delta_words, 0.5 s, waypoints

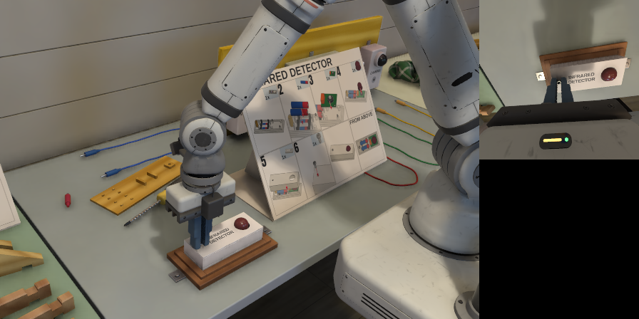R -35 569 670, 0 100 0, 80 0 60, 8. Base. Camera 631, 3 51 86, 100 -6 0

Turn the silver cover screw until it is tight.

R right 0 cw 61 close 8 B500500500
